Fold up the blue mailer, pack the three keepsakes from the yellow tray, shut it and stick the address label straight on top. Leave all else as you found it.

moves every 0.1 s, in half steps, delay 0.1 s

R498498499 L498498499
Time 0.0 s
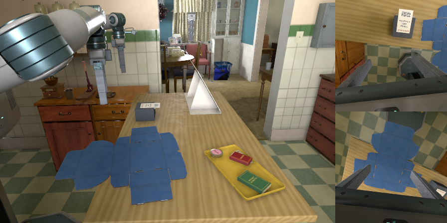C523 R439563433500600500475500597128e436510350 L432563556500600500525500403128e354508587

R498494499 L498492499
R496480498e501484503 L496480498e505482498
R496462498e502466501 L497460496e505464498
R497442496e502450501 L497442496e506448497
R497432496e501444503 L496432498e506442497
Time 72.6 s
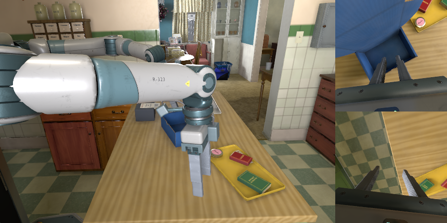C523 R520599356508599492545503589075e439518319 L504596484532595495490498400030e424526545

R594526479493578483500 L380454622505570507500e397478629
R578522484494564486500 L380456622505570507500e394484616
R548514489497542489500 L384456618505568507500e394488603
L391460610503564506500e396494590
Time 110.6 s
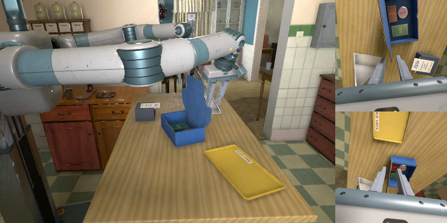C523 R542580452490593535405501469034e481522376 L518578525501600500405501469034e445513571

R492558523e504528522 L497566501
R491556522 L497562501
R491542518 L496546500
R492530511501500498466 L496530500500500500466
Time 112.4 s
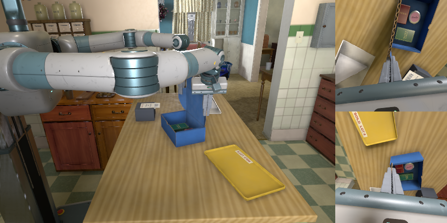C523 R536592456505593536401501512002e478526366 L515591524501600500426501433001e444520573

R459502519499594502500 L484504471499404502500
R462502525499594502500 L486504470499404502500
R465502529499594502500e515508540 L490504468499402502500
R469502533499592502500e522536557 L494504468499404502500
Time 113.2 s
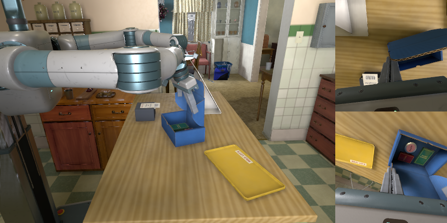C523 R526592463535593515461500592002e480525371 L512591514502600500521500402001e446518569

R480512508506520485500 L485512490504476484500e492492511
R476518499508508475500 L478516491507490474500
R471526494512502464500 L469522491512496464500
R468534492514500456500 L464530490515498454500
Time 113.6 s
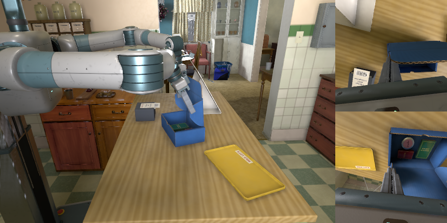C523 R524594464545589511478499598002e481527373 L511592512510599503539499408001e445516571

R466540491516498448500e485570463 L460536490518498448500
R466546491518498444500e483590473 L460540490519500442500
R468550492519498442500e479606480 L463544490520500440500
R472550492520500445500e477608488 L467544490518500444500
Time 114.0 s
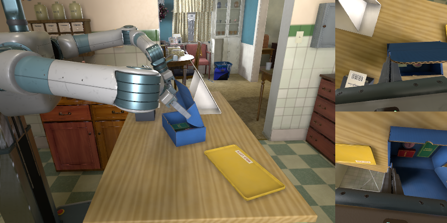C523 R519599463569570519477497597002e478538367 L506597511539591513538496408001e442516576

R476546494519500451500 L472540490517498450500
R480540494516500461500 L478536491512498459500
R486532497511500470500 L486528493510498467500
R488522498508500480500 L491518495507500479500
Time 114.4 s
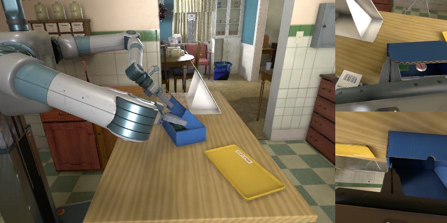C523 R516606462587543525475495597002e474555365 L501604509565573521537494407001e445524573

R491514500
hold
hold
L498498499
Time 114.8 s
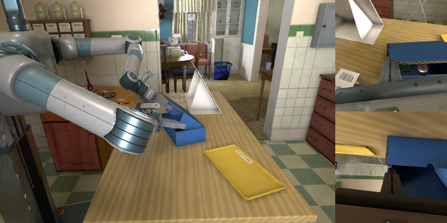C523 R515609462591533526475494597002e472562366 L500606509572565523536493407001e446529571

hold
L500498500499500502516
L505498503503504504500
L508498506505506503500
L502492505
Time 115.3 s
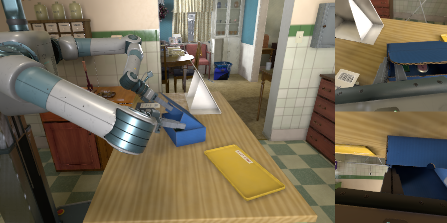C523 R515609462591533526475494597002e472562366 L501606509572565523536493407017e446529571

L487484500
L468470492e501480498
L456460489e502472496
L455460490
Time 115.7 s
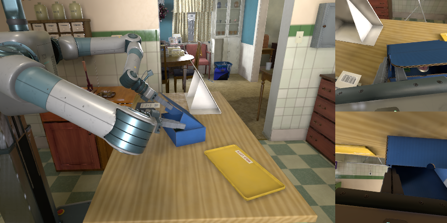C523 R515609462591533526475493596002e472562365 L499604509572565523534496406017e446527571

L461468502
L466480527
L472484553503504506500
L486470561510522528500e445428575
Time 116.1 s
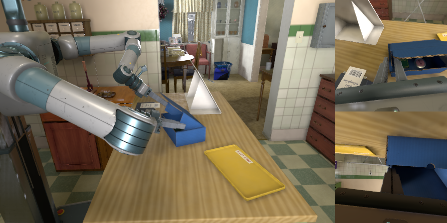C523 R514609462591533526474493596002e472562366 L493599509572565523533496406017e445523572

L502452553517542549500e433382573
L513438540519554562500
L514434530520556565500e443364527
L518434521518558561540e460378499
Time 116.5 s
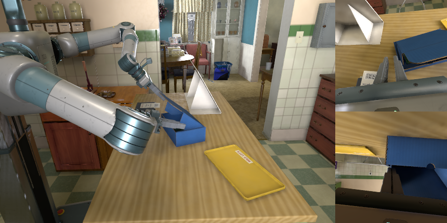C523 R514609462591533526475493596002e472562365 L492593518560578517516510402017e436509583

L527436505516562556540e479402480
L533438493512568551540e497438471
L540444480511574548540
L543448466509580548540e540520458
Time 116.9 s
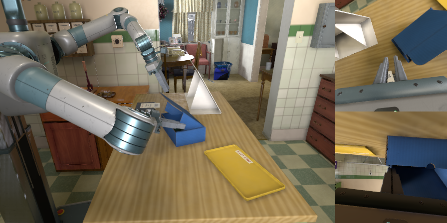C523 R514609462591533526475493596002e472562365 L497583521536593510477519404017e431491582

L546452454507584547540e563566449
L544460433506582541540e575578429
L539470408501576532524
L533480384499570524500
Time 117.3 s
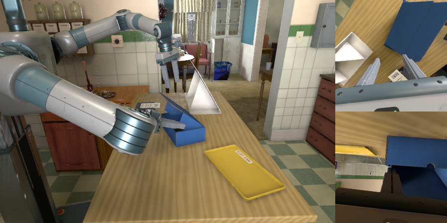C523 R514609462591533526475493596002e472562365 L505575514513599503434511425076e438497574

L528488368498564517500
L519500368497558514500e557524374
L511512379498550512500
L496530408498536508500
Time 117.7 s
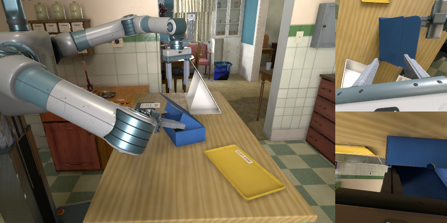C523 R514609462591533526474493596002e472562366 L510573494501600499411500455081e449503555

L485544442
L475550471
L472544488
L474538493
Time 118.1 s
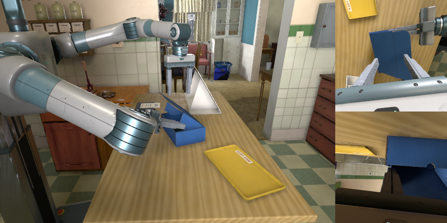C523 R514609462591533527474493596002e472562365 L509579482497600499405496469081e453507546

L474540493
L478546495
L484552496
L494552499e507530495
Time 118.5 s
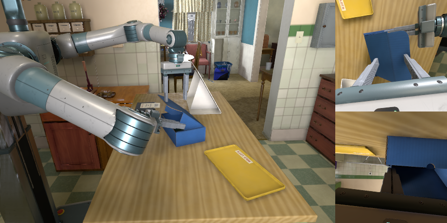C523 R514609462591532527474493596002e472563365 L505586481497600498405497469082e454510547

L501550503e505524496
L509544505
L512538506501500498500
L512530506
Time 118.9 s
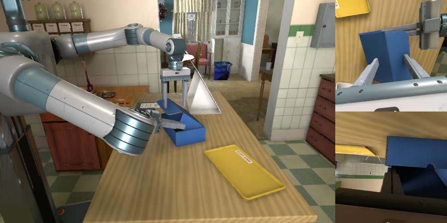C523 R515609462591532526474493596002e472563365 L504593480496600498405496470082e454514547

R497500501500500504516 L511522506
R499502502498498504500 L509512505
R505498503495498502500e507482504 L505506503
R502494501
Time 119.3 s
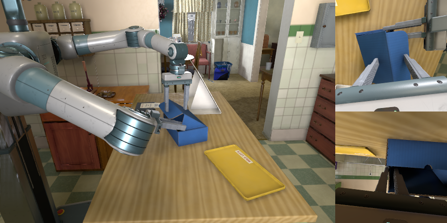C523 R515610462591533526474494596018e472563366 L506597481496600499405495470082e455517546

R491490500496498500500
R471486494
R452480488
R446478483e496502491
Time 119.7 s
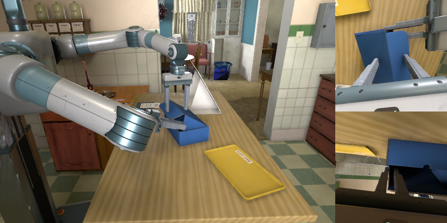C523 R514609461590534526473496596018e473561366 L506597481496600499405496470082e455517546

R451480481
R471486469
R493490449
R521496439498494512500e476448415
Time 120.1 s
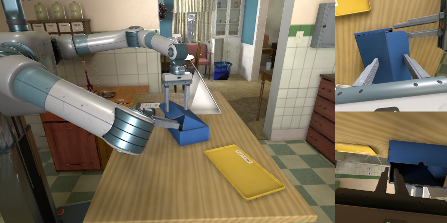C523 R506606458590534527473496596018e472561363 L506598481496600499405496470082e455517546

R547498445495482531540e473400391
R562498458496474547540e472368393
R567496467496470555536e471360408
R565494475497470557500
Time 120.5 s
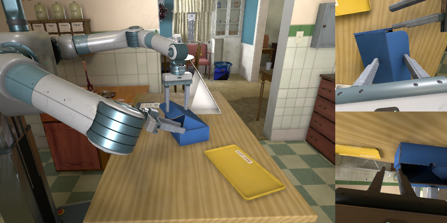C523 R513606449583546532467495594054e468549348 L507598481496600499405496470082e455517547

R556492484499474554500
R546492495503480547500e502394496 Le502506496
R535494502505488539500e512410520
R529496506505492534500e517422532
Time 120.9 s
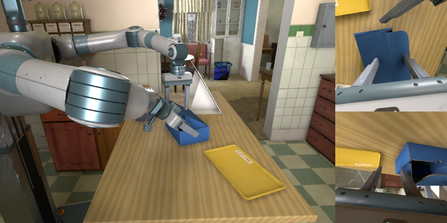C523 R523606445560568542456484588060e465529340 L507598481496600499405496470082e455517547

R526500507504494531500
R524500506502494530500
R525500504502494530500
R529498506502494530500e522448552
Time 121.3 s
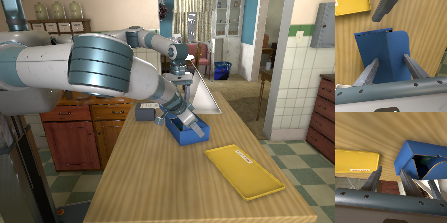C523 R527606446544577546456474586060e467517345 L507598481496600499405496470082e455517547

R530498507502496530500e521482542
R530500511502494530500e521518533
R527502514503494533500e522552527
R524504515505492534500e524570528
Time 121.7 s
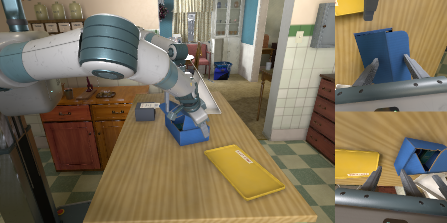C523 R533607447529583548458466584060e470512352 L507598481496600499405496470082e455517547

R523504517506492537500e524578535
R523502517507492535500
R527506521505492534500
R537512533506494532500
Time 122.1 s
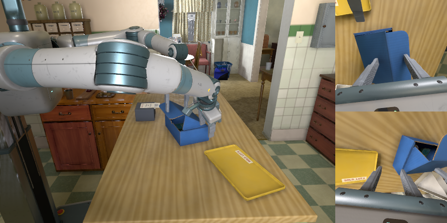C523 R538608449510586551463456582060e474522357 L507598481496600499405496470082e455517547

R548522546504496531500
R548526555504498527500
R538528561504498522500
R529528560503500520500
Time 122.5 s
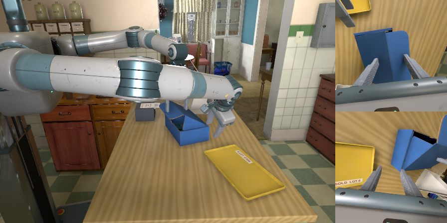C523 R545611455493584553469447579060e481532373 L507598481496600499405496470082e455517547

R521528563502500517500
R500528579
R475528600502500505500e502530596
R457526613e501516568
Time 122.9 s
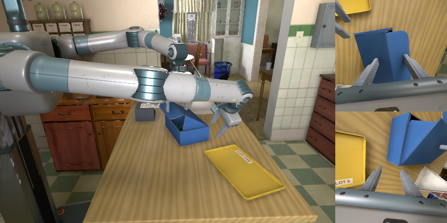C523 R550616465483582555475443578060e484541395 L507598481496600499405496470082e455517547

R450524618
R448522604
R452518583
R454510548
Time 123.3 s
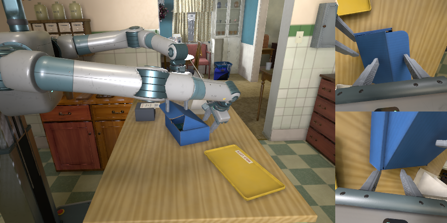C523 R543620483483582555475442578060e484543403 L507598481496600499405496470081e455517547

R459504522
R469500504
R478500500
hold
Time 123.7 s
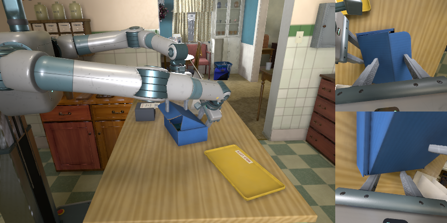C523 R537622490483582555475443578060e484542401 L506598481496600499405496470082e455517547

hold
hold
L503504504501502494500
L504510505503504490500
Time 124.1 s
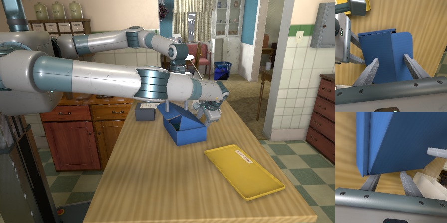C523 R536622489483582555475442578060e484542400 L506598481496600499405496470082e455517547

L508512506504502484500
L511510506507502479500
L512504506508500477500
L511500506507500479490
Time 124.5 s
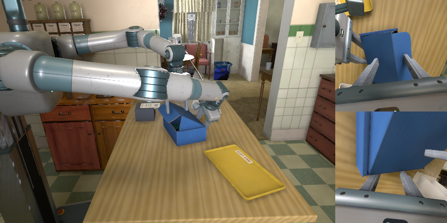C523 R536622490483582555475442578060e484542400 L507599481504600501404504471082e454517548

L509498505507500479500
L504500505507500479489e497482501
L499500502507500479500
L497500501506500480491
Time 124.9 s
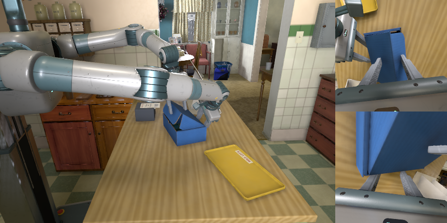C523 R536622490483582555475442578060e484542400 L508599482514599504405515471062e454514549

L497500501506500480500
L497500501506500480493
L499502502506500480500
L498502504507500481495
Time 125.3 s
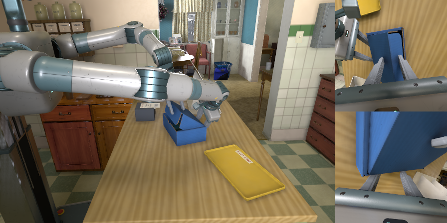C523 R536622490483582555475442578060e484542400 L508599481525597507408525472046e453511549

L500506504507500481500
L498506504507500483497
L501504503505500487500
hold
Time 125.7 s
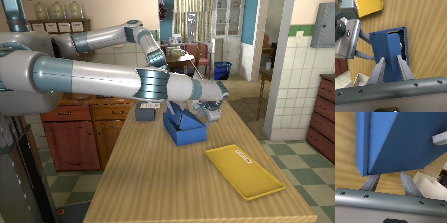C523 R536622489483582555475442578060e484542400 L508600481534594510410535473039e453510549

L501502503
hold
hold
L496508503503500490503
L493516501505500482500
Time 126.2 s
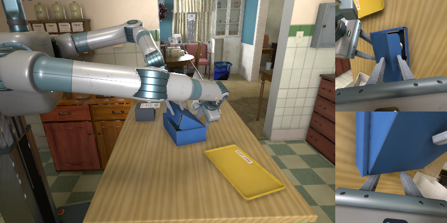C523 R536622489483582555475442578060e484542400 L508600481535593510411537473039e453510549

L490522502508500477500
L488524501508500477500
L490524502507500479500
L491522500505500482500e507512483
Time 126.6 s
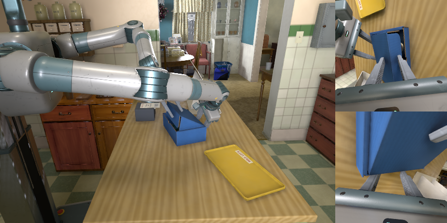C523 R536622489483582555475442578060e484542400 L507602481545589513415546474042e454510548

L493518501506500485500e507512483
L493516501504500488507e506510485
L489514499499500506500e502510501
L481512497493500526506
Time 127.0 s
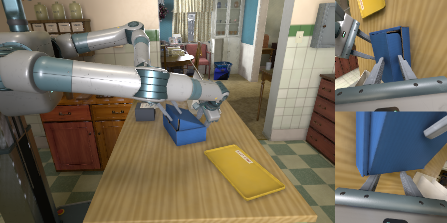C523 R536622489483582555475442578060e484542400 L506606481552584515420554476049e454512545

R498498499500502500500 L479510496489500539500
R504498497500504500500 L478508495485500546500
L480510494483500550500
L484512496483500550500
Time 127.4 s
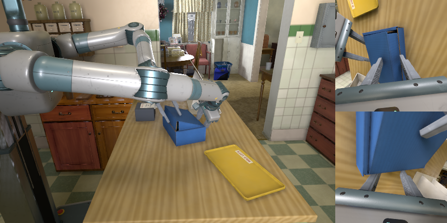C523 R536622489484582555476442578060e484542400 L503608480537592511412539474055e454513548

L487516495485502546500
L490518497488502541500
L492520498490500533500
L494520499492500525500
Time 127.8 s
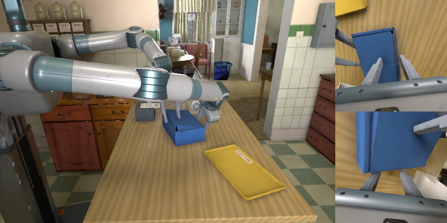C523 R537622489484582555477442578060e484542400 L501610480512599503405512472055e454518549

L494520499
L496520500
L496518500
L497514501
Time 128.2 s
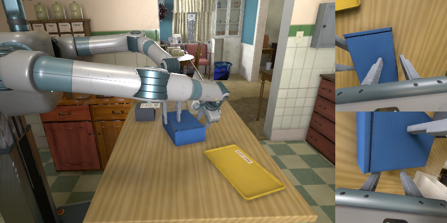C523 R537622489484582555477442578060e484542400 L501613480501600500404501471055e455523548

hold
hold
R497498501
hold
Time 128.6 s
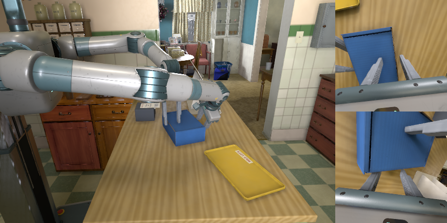C523 R537622489484582555477442578060e484542400 L501614480501600500404501471055e455524548

hold
R506468488e503480504 L497474501e500484496
R514434473 L495442504498498504475e496464503
R523400456 L489418526488492510500
R520386445496500498460 L478416554477482517500
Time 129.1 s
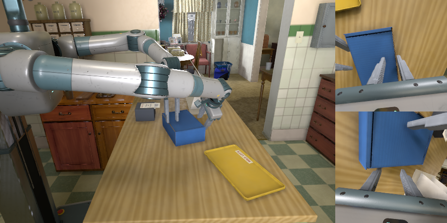C523 R539617487484582556477442578060e484539399 L501610480500600499404500471030e455521549

R495396427483500493460 L470444593465468529500
R463416415467500490460 L465470619454458537500
R431446403454502485480e483372428 L462492634446452542500e423574656
R411468395445502480500e478364443 L461498640443450545500e412582643
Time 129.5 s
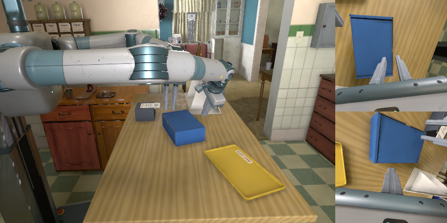C523 R538601475488588547475452584000e484526389 L497601494486597478413478457030e448521566

R397480390440502480500e473364461 L461498640441450544500e408584633
R397486390440502480500 L463498641441450544500e409584610
R408488404448502482500e477412492 L466496643442450542500
R428490422457502487500e484446496 L470496644444450543500
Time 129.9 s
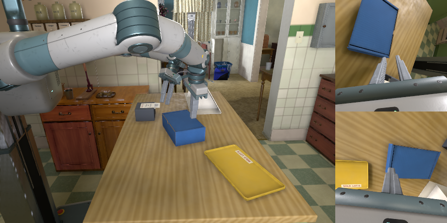C523 R522597458499599517472483595000e479503380 L491601517475579443437443448030e433534589

R454494449472500492500e494480499 L472494644443450545500
R476496472484500496500 L475492643443450545500e429586542
L475492643443450545500e434602527
L476494641445452541500e446606512
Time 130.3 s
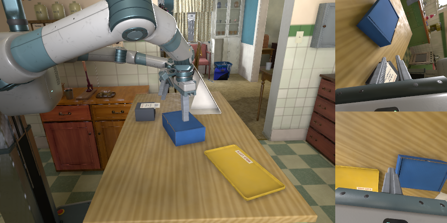C523 R515597450504600502473500596000e477496378 L487600541480549416469415458030e419546601

L477512621449458537500e459606492
L480534591457464531500e478600477
L484554544473476522500e495582470
L491562504485488512500
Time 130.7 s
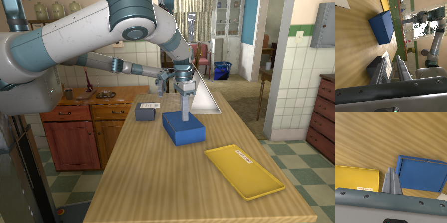C523 R514596450504600501472500596000e477495379 L484602561494521402495402479030e409563603

L497546485
L497526485499500502500
hold
hold
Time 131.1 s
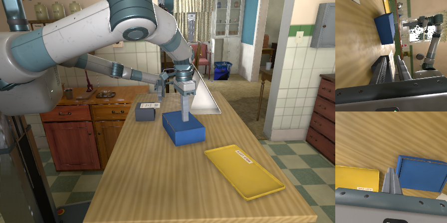C523 R515597450504600501472500596000e477495379 L484610560497517401499401483030e409570599

hold
hold
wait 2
R498500495 L499496493
hold
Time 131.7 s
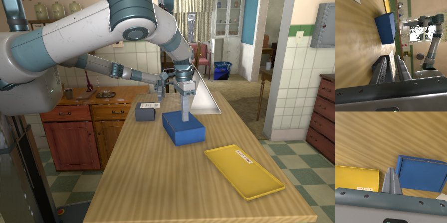C523 R515597450504600501472500596000e477495379 L483610560497517402499401483030e409571599

L499496493
hold
hold
hold
L496502478
